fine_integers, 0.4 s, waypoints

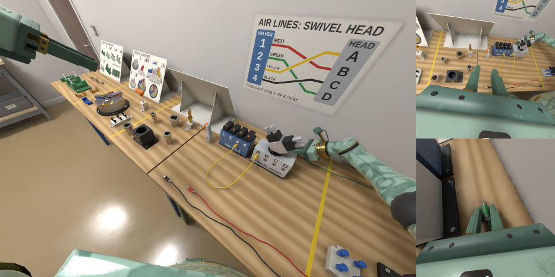R 631 -335 896, 44 60 -67, 81 -59 0, 19. L 427 327 1332, 58 -49 -65, -65 -76 -1, 26. Base. Camera 127 12 1434, 70 10 -71, 14 -99 0
63087,-33538,89551,-22983,-11593,-10204,1915,42717,32735,133220,24560,-9196,11302,2550,0,0,0

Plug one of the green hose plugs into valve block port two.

63028,-33546,89402,-22990,-11591,-10187,15,42743,32712,133203,24562,-9195,11296,2550,-7,-4,-3
